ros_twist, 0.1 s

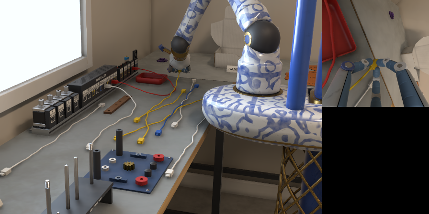R 434 -462 56, 19 -80 -57, -77 -48 41, 13, tips 0 -16 146, 10 6 144, -13 10 146. Base. Camera -40 1513 527, 26 -92 -31, -96 -28 2

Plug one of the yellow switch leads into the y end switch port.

twist: {linear: {x: 0.016, y: 0.023, z: 0.032}, angular: {x: -0.33, y: -0.09, z: 0.18}}
gripper: {position: 0.000}
thumb: {thumb_x: 0.000, thumb_y: 0.017, thumb_z: 0.004}
index: {index_x: -0.028, index_y: -0.011, index_z: -0.009}
middle: {middle_x: 0.039, middle_y: -0.008, middle_z: -0.012}
cmd_vel: {linear: {x: 0.000, y: 0.000}, angular: {z: 0.00}}
